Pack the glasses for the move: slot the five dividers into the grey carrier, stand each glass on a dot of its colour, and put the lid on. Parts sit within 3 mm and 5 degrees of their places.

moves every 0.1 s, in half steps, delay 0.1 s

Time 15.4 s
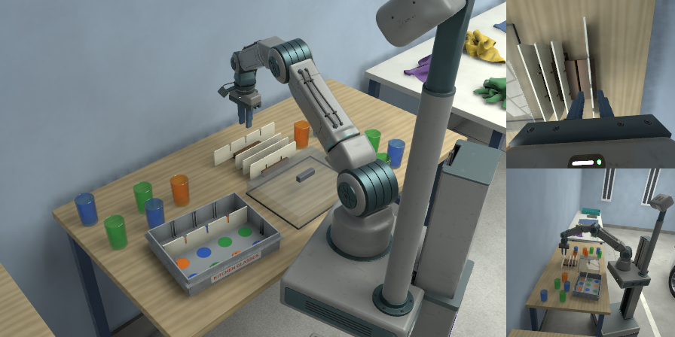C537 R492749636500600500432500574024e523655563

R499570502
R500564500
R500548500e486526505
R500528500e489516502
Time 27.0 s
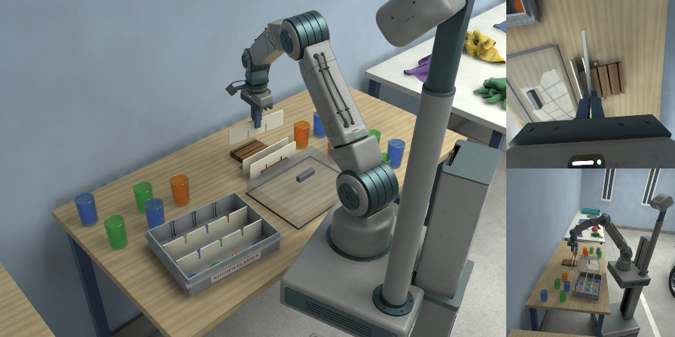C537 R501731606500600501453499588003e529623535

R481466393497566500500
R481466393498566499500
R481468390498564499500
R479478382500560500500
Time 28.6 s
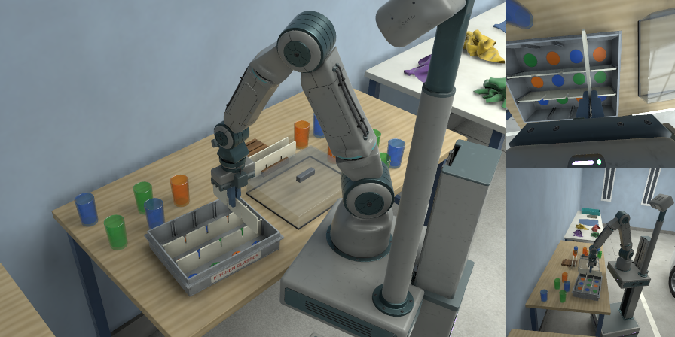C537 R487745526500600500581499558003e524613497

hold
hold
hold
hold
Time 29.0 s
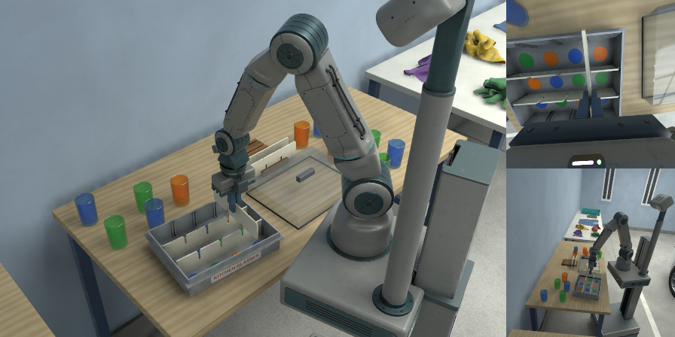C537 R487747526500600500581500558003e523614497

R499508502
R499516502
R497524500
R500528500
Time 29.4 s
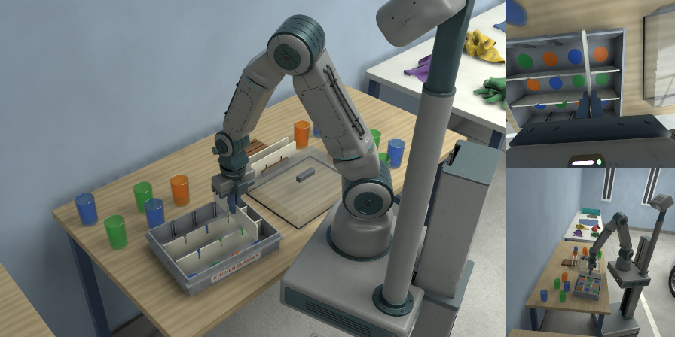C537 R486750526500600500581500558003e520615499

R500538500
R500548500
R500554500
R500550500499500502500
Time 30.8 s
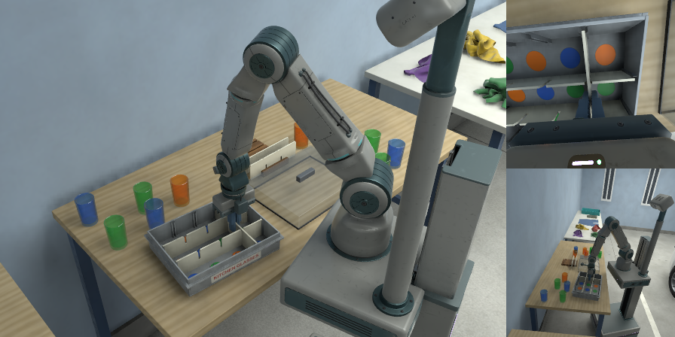C537 R486766526500600500581501559024e509624508

hold
R500488500
R500472500
R502444501
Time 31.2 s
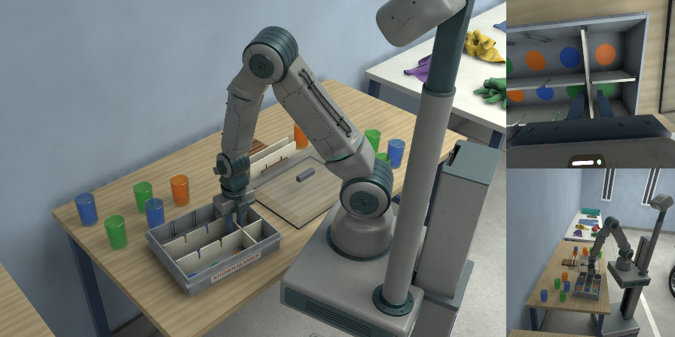C537 R486764526499600500581501559024e510622506

R502410501
R505398514500502500500
R512410534501508498500
R521440571500524497500
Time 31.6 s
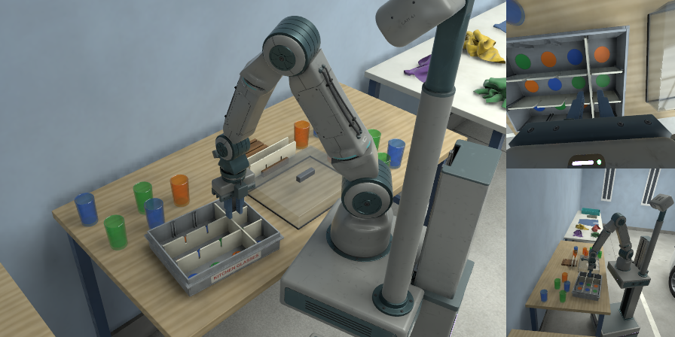C537 R487747528499600500582501558024e525613499

R530470603498542499500
R535490619500556500500
R537500621500564500500
R533500613500568500500
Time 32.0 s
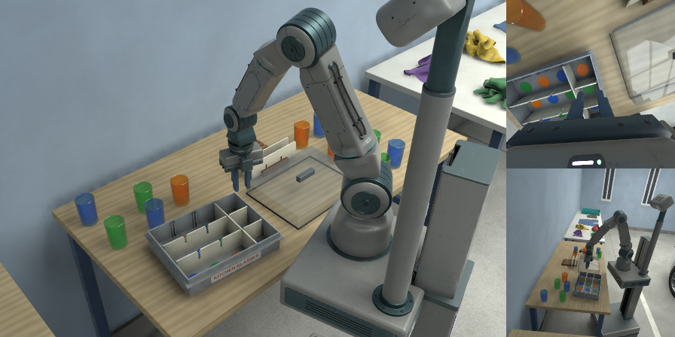C537 R493741548500600500595500530024e525614506

R532500607500568500500
R530500603500568500500e467526537
R530500603501568498500
R530500606501568498500
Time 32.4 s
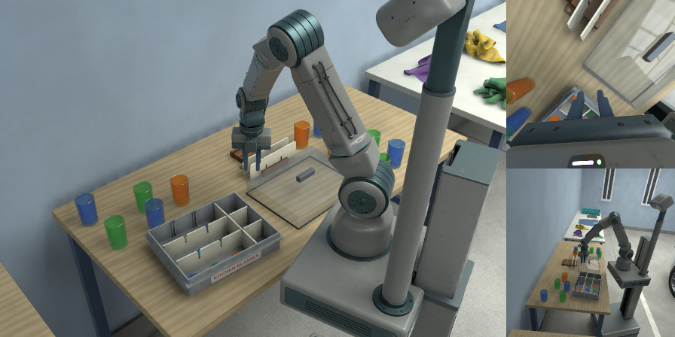C537 R500741570500600499598500481024e519619515

R534500611500568500500
R536500615502564501500
R536500618502556501500
R530500603500542500500
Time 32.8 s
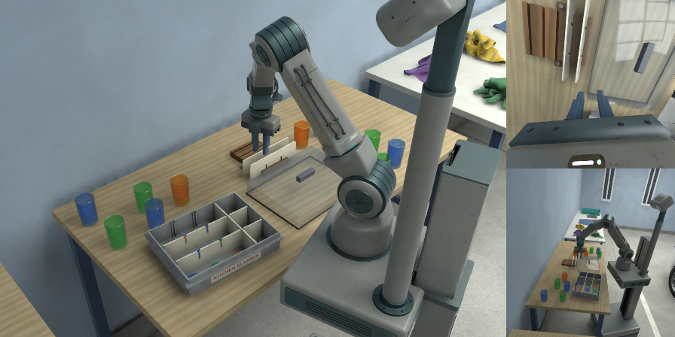C537 R507741593500600499579500439024e514628527

R522500574500526500500
R513500540
R505498514
hold
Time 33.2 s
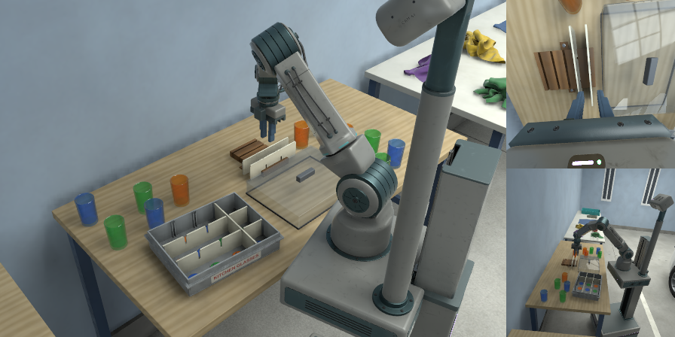C537 R511741606500600499568500427024e513632534

hold
R500500500500502500500
hold
hold
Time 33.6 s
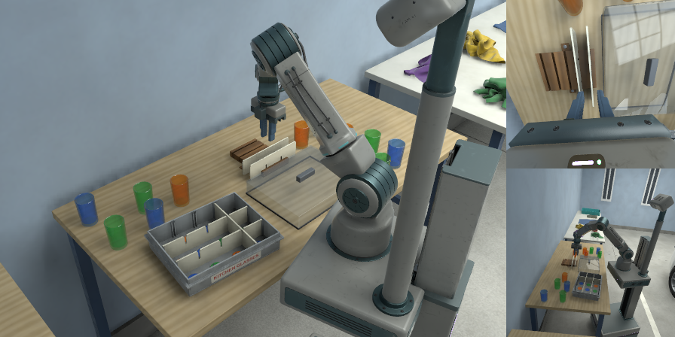C537 R511741606500600499567500426024e513632534

R505516504
R511534508
R521560516
R526578519500502500500
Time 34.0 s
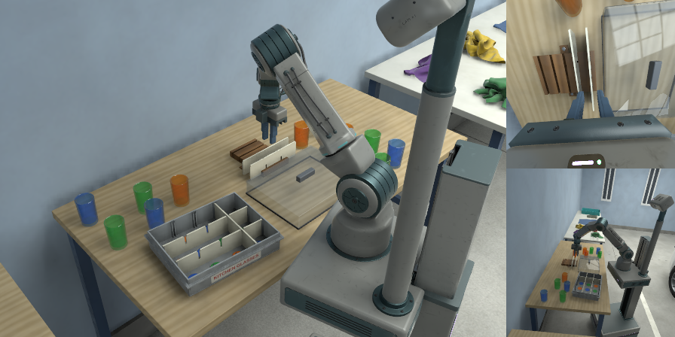C537 R513747608500600499567500426024e512636538

R521580516
R511568508
R503552502
R502538501
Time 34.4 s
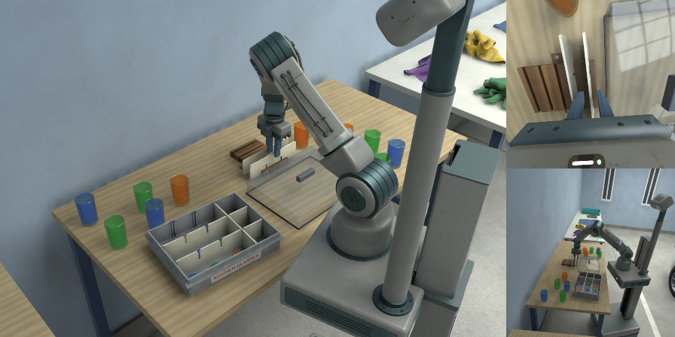C537 R516762610500600499567500425024e511643546

R500522500
R500508500502500501476
hold
hold
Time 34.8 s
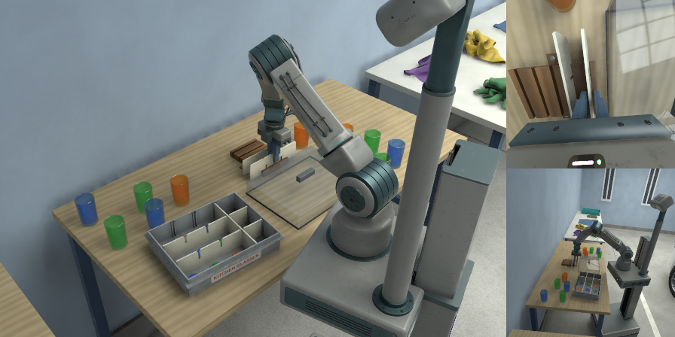C537 R516765610499600500567501425003e511645547

hold
R500496500
R500482500
R500462500
R500436500e500470470
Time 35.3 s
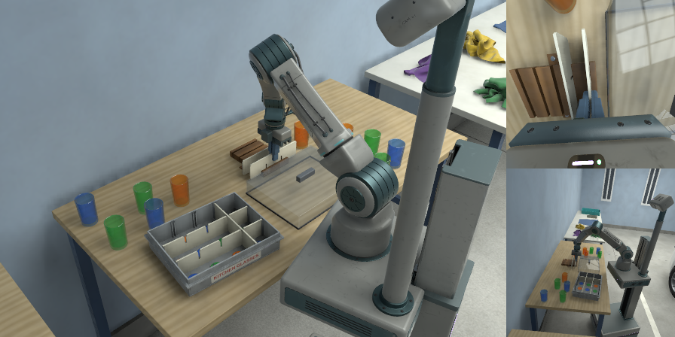C537 R516762610499600500567501426003e512643546

R500414497e505460461
R498394496
R497386490
R488408466498492499500
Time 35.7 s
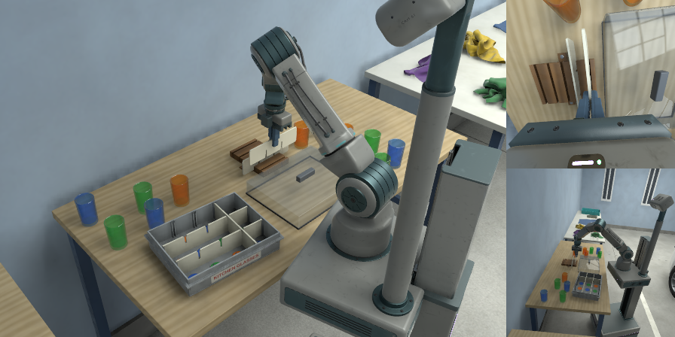C537 R516744610499600500567501426003e514633537

R473442437498482499500
R457474405500468497500
R445492383500456500500
R441500373500446500500
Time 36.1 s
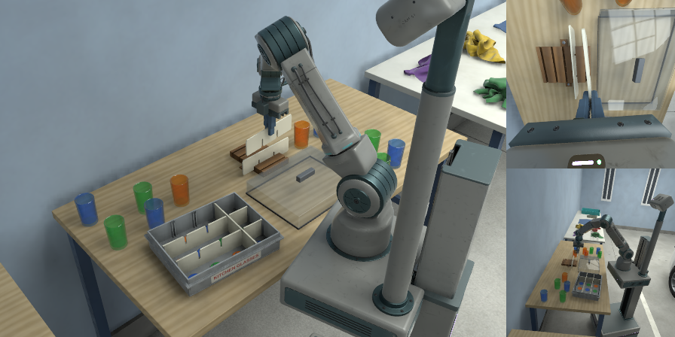C537 R509733596500600500578500437003e517623522

R441502373500438500500
R444500375498434499500
R445500378498432499500
R445500381498432499500
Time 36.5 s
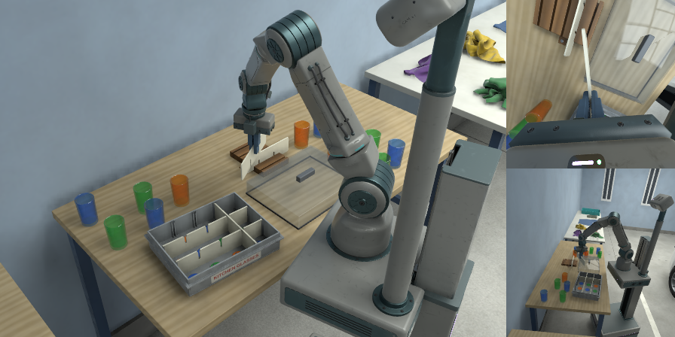C537 R497733570500600500597500477003e523615508

R445500381500432500500
R443500377500434500500
R443500374499436502500
R442500371497440500500
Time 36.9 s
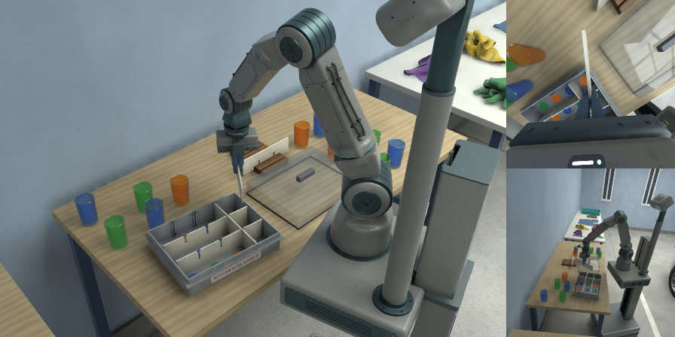C537 R486733545500600500597500525003e527611498

R444502375498448499500
R453508394500460500500
R463520419500472500500
R477540450499486502500e464516481
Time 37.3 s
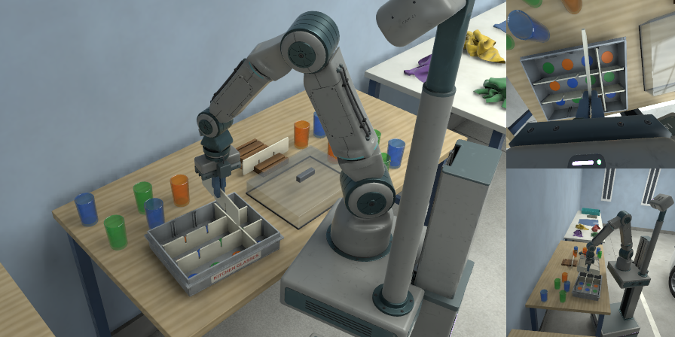C537 R475735521500600500583500556003e526612492

R486556472
R494558488
R498546499
R500526503
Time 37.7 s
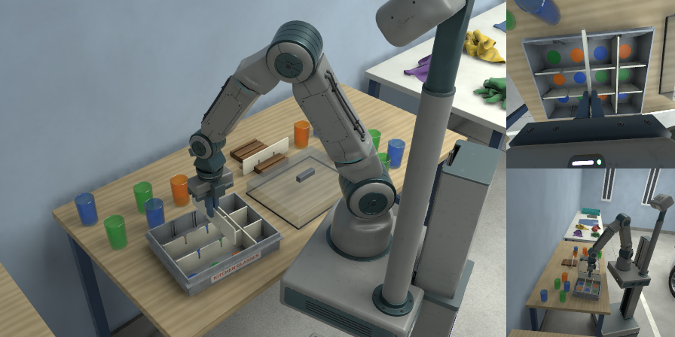C537 R472745516500600500581500559003e517616491

hold
R500500500
hold
hold
R500508500
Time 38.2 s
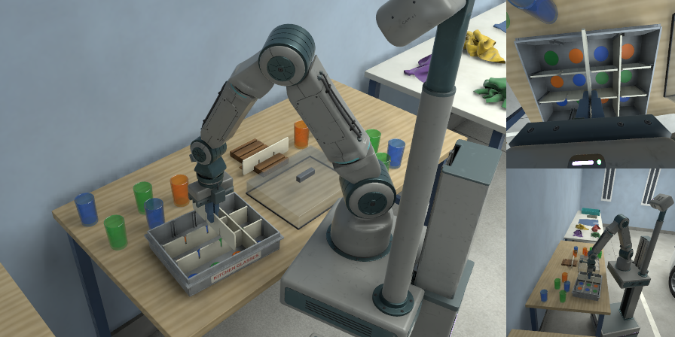C537 R472747516500600500581500559003e516617491

R500516500
R500524500
R500528500
R500538500
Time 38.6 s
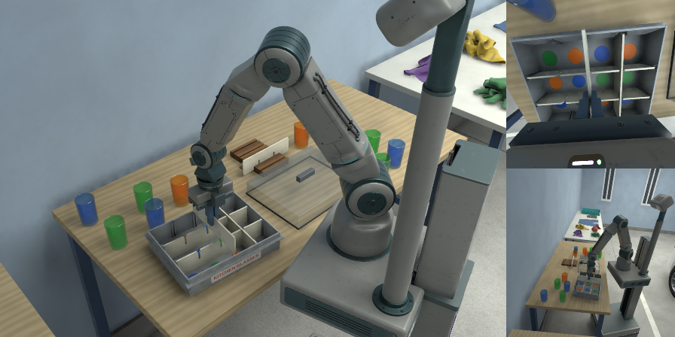C537 R472752516500600500581500559003e513619492

R500548500
R500554500
R502550501
R502540501
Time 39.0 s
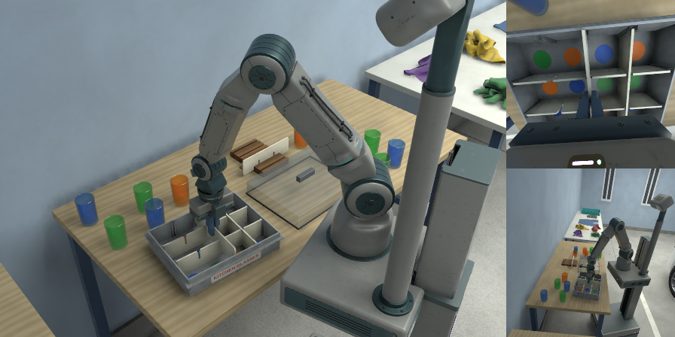C537 R472762516500600500581500559003e505624495

R500528500
R500514500
hold
hold
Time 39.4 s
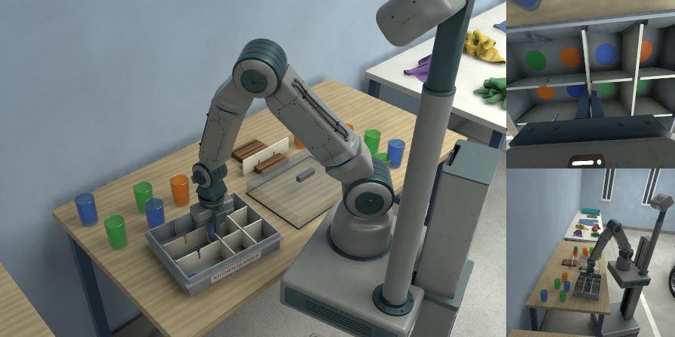C537 R472765516500600500581500559003e503626497

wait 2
R500504500501500498521
hold
R500502500500500500500
hold
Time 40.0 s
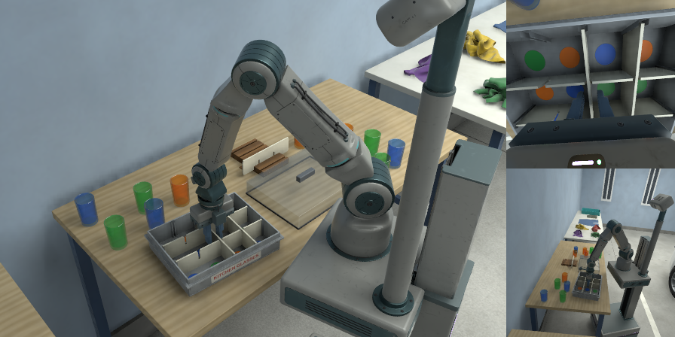C537 R472766516501600500581500559024e503627497

R502490501
R500474500
R500446500
R500412500
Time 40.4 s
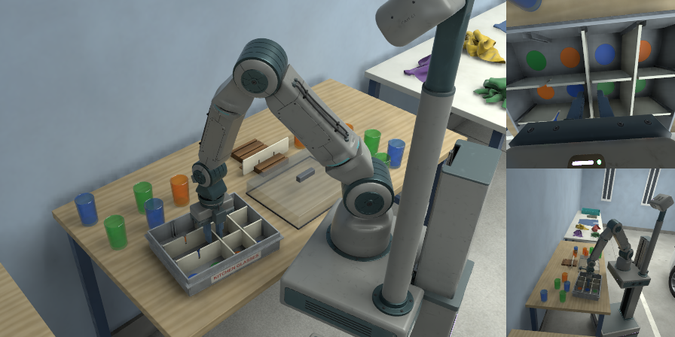C537 R472762516500600500581500559024e506624495

R506400512500502500500
R513408530500506500500
R521438561500516500500
R530468596500528500500
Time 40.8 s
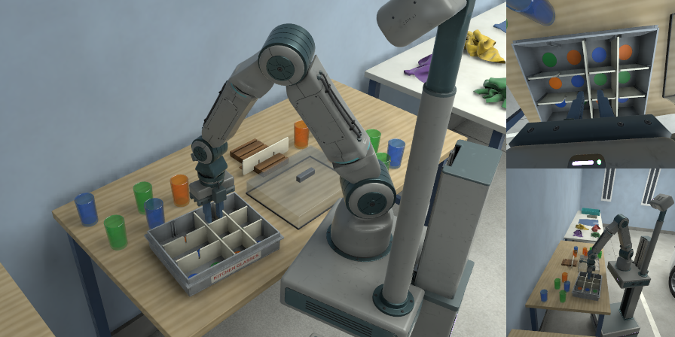C537 R474744520500600500583500557024e520615493

R541488619501542498500
R543498628501554498500
R543500628500560500500
R542500627500564500500
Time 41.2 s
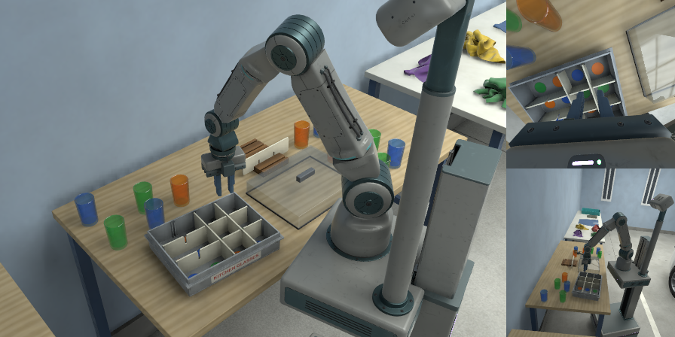C537 R482741544500600500596500528024e519616503

R541500624500566500500
R542500620500566500500e472528547
R542500620500564500500
R541500621500564500500
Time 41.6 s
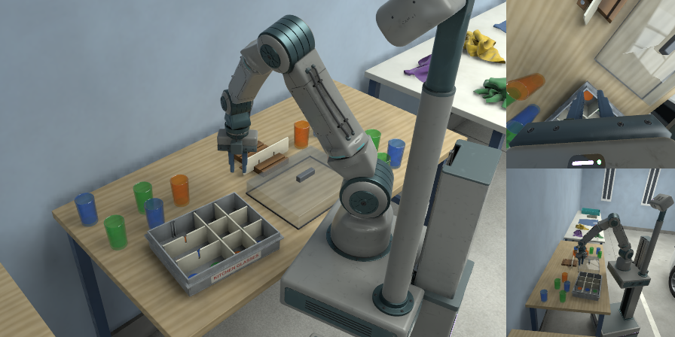C537 R491741569500600499598500481024e514621513

R541500624500564500500
R543500628502562501500
R543498625503554500500
R541498619501544498500
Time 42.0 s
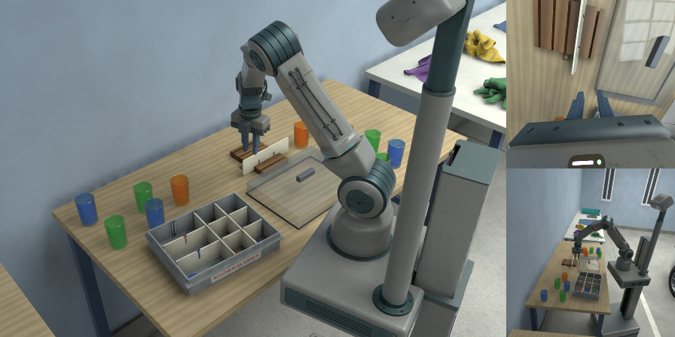C537 R500741594500600499580500440024e510630527

R535500597500530500500
R524500568502518501500
R512500537502508501500
R505500514
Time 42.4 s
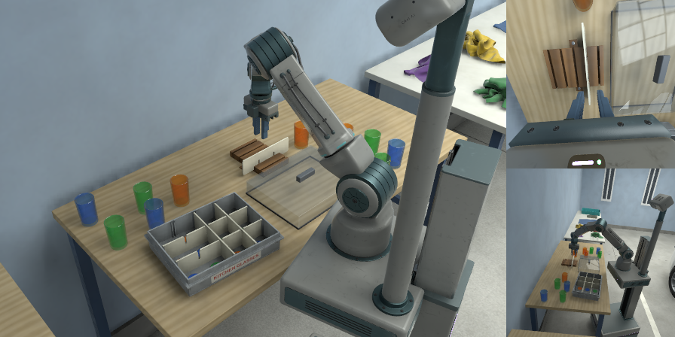C537 R506741612500600500567500426024e510637538

hold
hold
hold
hold
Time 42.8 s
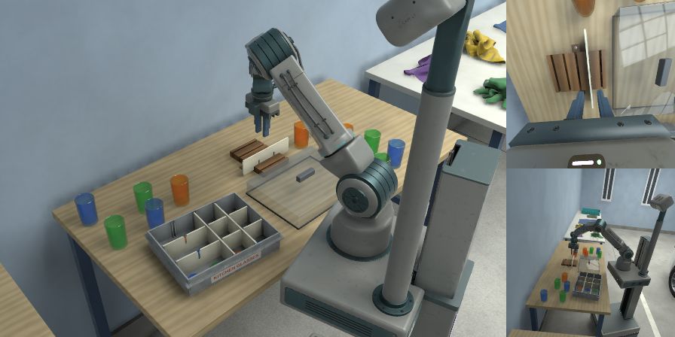C537 R506741613500600500567500426024e510637538

hold
R503514502
R508532509
R517560518
R520578523
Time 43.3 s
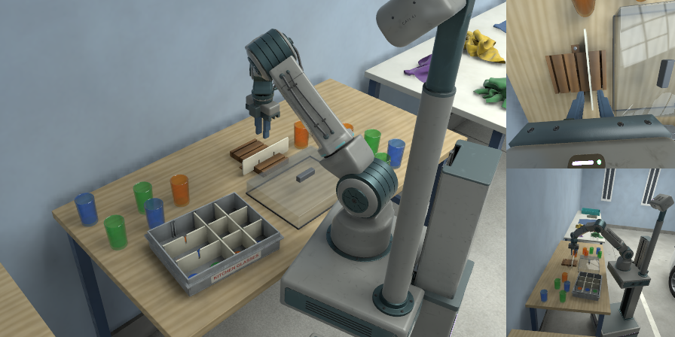C537 R507745614500600500567500426024e510640541

R518580516
R508568509
R503552502e490532517
R500538500
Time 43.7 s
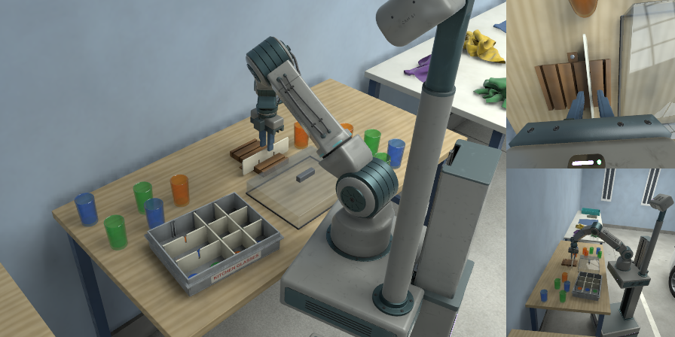C537 R510761617500600500567500426024e509648548

R502522501
R500506500500500500476
R500500500
hold
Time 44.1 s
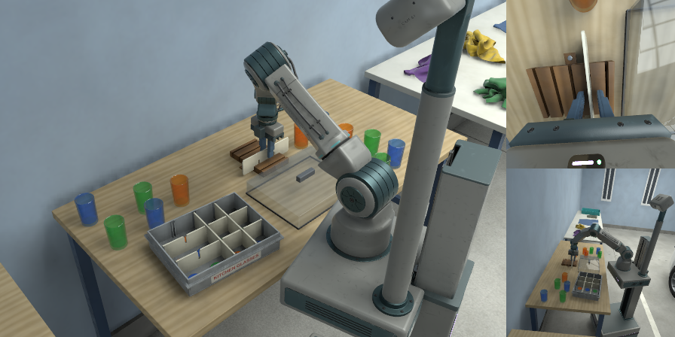C537 R510764617500600500567500426010e508650549

hold
R502498501
R502482501
R500462500
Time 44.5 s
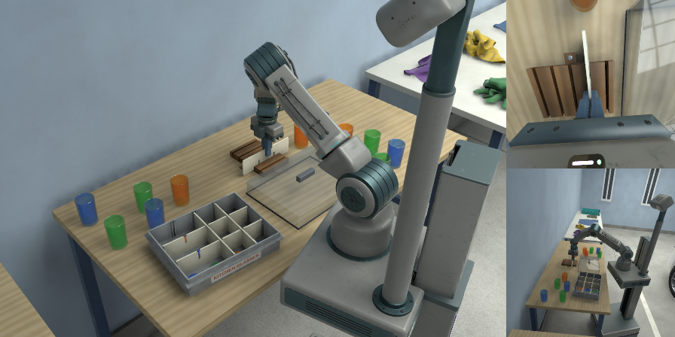C537 R510764617500600500567500426003e508650549

R500434497
R500412497
R498390496
R496386489500498500500
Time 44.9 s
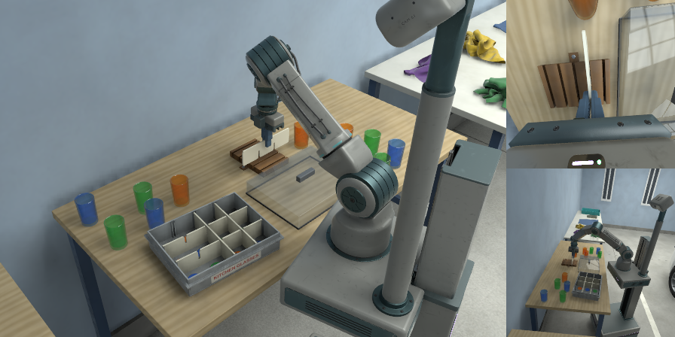C537 R510750617500600500567500426003e511641543

R483410462500492500500
R471444433500486500500
R455476401498474499500
R445492381498464499500
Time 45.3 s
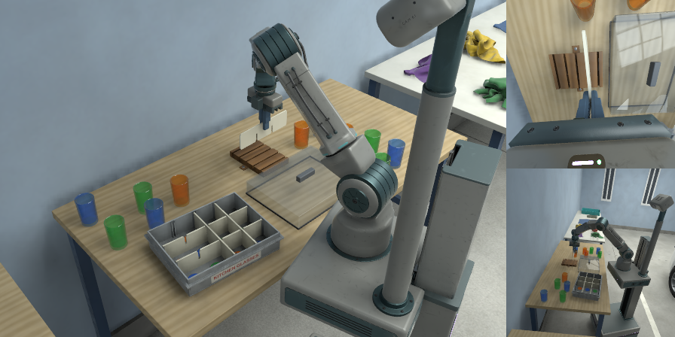C537 R506733608499600500572501431003e513629530

R439500371500454500500e505456414
R439502369500450500500e510458417
R439502369498444499500e517462425
R441500370498442499500e522466431
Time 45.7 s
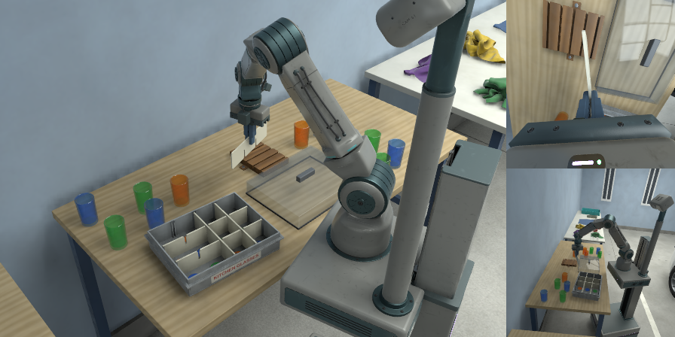C537 R494733581500600500591500458003e515621513

R441500370500438500500
R439500369500438500500
R439500369500438500500
R441500370498440499500
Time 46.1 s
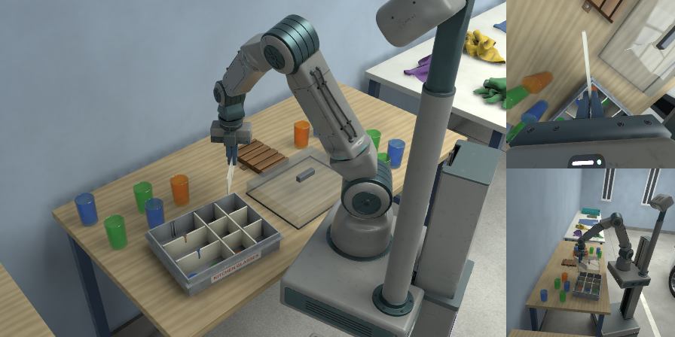C537 R481733555500600500600500501003e520615500

R441500370498442499500
R441500370497446500500
R441500370499452502500
R443502374499458502500
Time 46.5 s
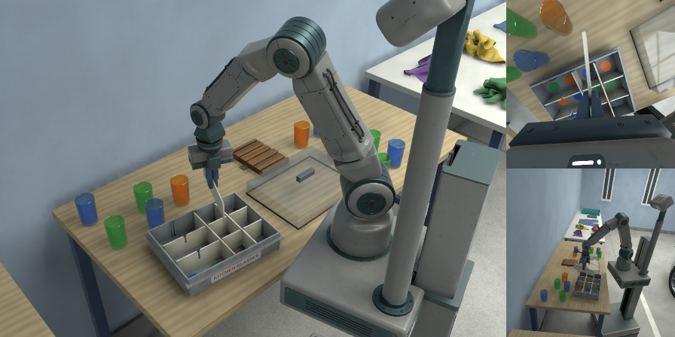C537 R469733528500600500592500540003e521614491

R451508393500468500500
R462520418500478500500
R476540449
R486554472499496502500
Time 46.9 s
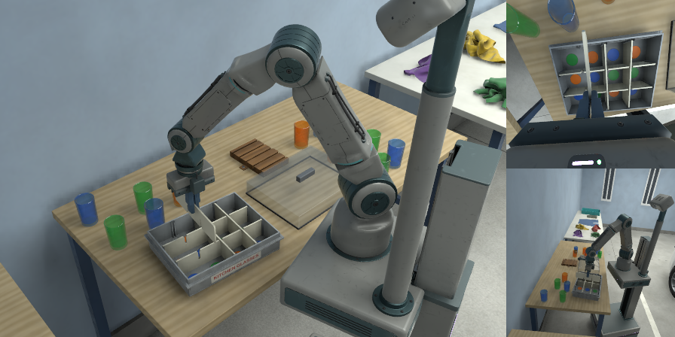C537 R459736508500600500581500558003e517617485

R494558488
R498548499
R502528501
hold
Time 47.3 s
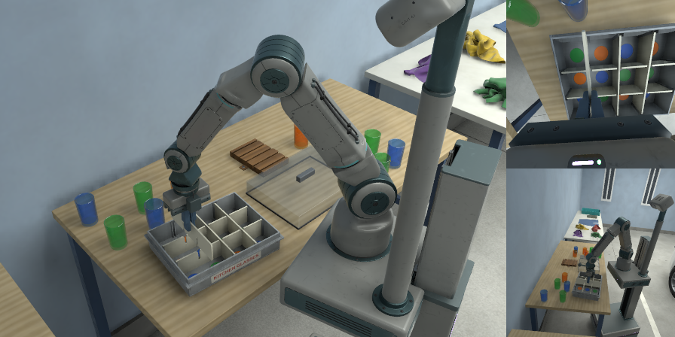C537 R458747506500600500581500559003e510621486

hold
hold
hold
R499508502
R499516502
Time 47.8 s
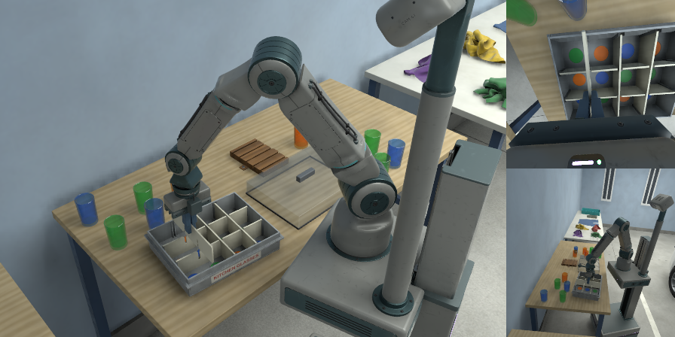C537 R458747506500600500581500559003e510621486

R499524502
R500528500
R503538500e472522497
R503550500
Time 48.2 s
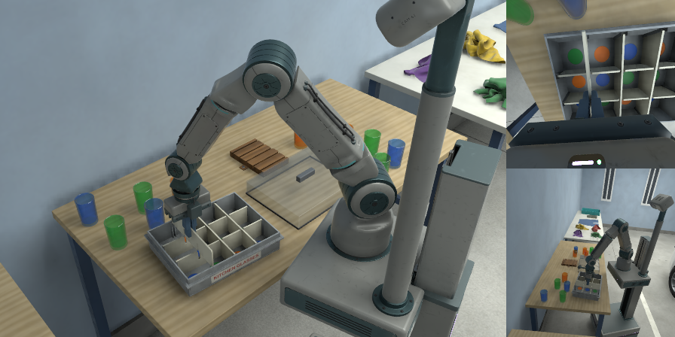C537 R458752506500600500581500559003e506624486

R501554498500500497500
R501552498
R501540498
R501528498
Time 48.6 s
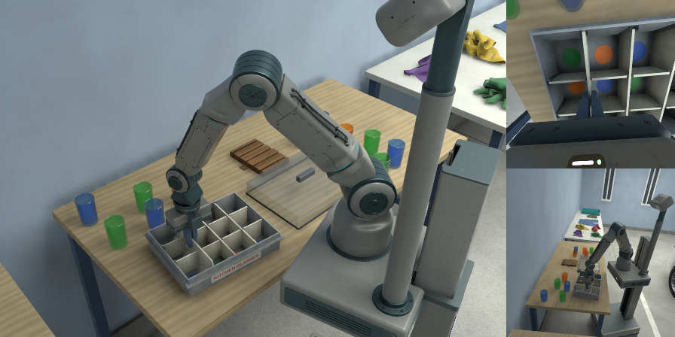C537 R458763506501600500581499559003e499630487

R503514500
hold
hold
R501506498500500500500
